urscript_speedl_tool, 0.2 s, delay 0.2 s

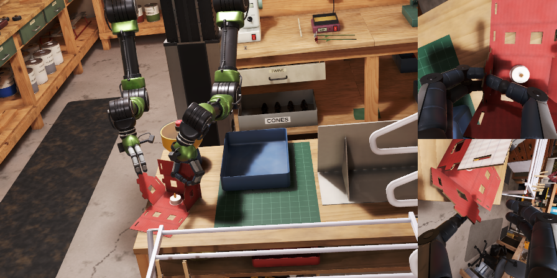R -362 975 1594, 27 58 -77, 19 -82 -54, 60, tips 0 -39 145, 12 38 147, -12 38 147. L -200 998 1520, 1 92 -39, -87 20 46, 0, tips 0 5 128, 12 -10 127, -12 -7 130. Base. Camera 1078, -6 48 88, 99 13 0

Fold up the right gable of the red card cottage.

speedl(in_tool([0.043, 0.040, 0.026, -0.03, -0.02, -0.03]), a=5) # right
rq_move(134) # right
set_thumb([0.000, 0.000, 0.000]) # right
set_index([0.000, 0.000, 0.000]) # right
set_middle([0.000, 0.000, 0.000]) # right
speedl(in_tool([0.000, 0.001, -0.002, -0.15, 0.00, -0.05]), a=5) # left
rq_move(255) # left
set_thumb([0.000, 0.000, 0.000]) # left
set_index([0.000, 0.000, 0.000]) # left
set_middle([0.000, 0.000, 0.000]) # left
set_base([0.000, 0.000, 0.00])
